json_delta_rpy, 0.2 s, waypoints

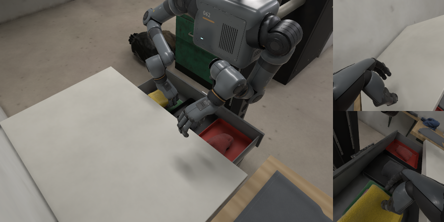R 263 -137 83, -15 -26 -95, -2 97 -26, 29, tips 17 24 124, 26 69 125, 6 69 125, -15 70 121. L 430 149 263, 9 -4 -99, -94 33 -10, 51, tips 17 -13 124, 27 -80 125, 6 -80 125, -16 -80 121. Base. Camera 872 490 953, -46 -49 -74, -73 69 0

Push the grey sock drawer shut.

{"right": {"position": {"x": 1.1, "y": 8.0, "z": 5.9}, "grip": 0.39, "thumb": {"thumb_x": 0.0, "thumb_y": -6.0, "thumb_z": 0.0}, "index": {"index_x": 1.0, "index_y": 7.0, "index_z": 0.0}, "middle": {"middle_x": 0.0, "middle_y": 7.0, "middle_z": 0.0}, "ring": {"ring_x": -1.0, "ring_y": 7.0, "ring_z": 0.0}}, "left": {"position": {"x": -0.1, "y": 0.0, "z": 0.0}, "thumb": {"thumb_x": 0.1, "thumb_y": -0.3, "thumb_z": 0.0}, "index": {"index_x": -0.1, "index_y": 0.0, "index_z": 0.0}, "middle": {"middle_x": 0.0, "middle_y": 0.3, "middle_z": 0.0}, "ring": {"ring_x": 0.1, "ring_y": 0.0, "ring_z": 0.0}}}
